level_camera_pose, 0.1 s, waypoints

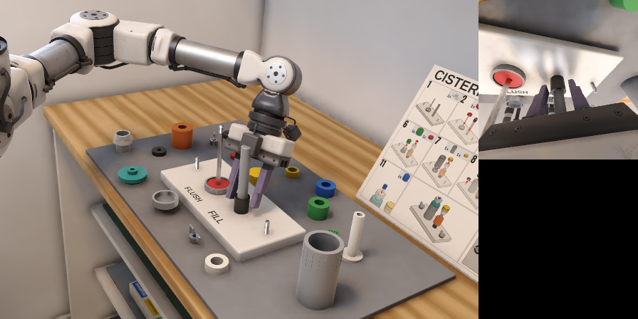R 44 535 866, -23 91 -35, 84 0 -54, 40. Base. Camera 595, 3 47 88, 100 -7 0
R511634466477591465584500446040 B500500500

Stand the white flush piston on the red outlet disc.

R511633466477590464584500446040
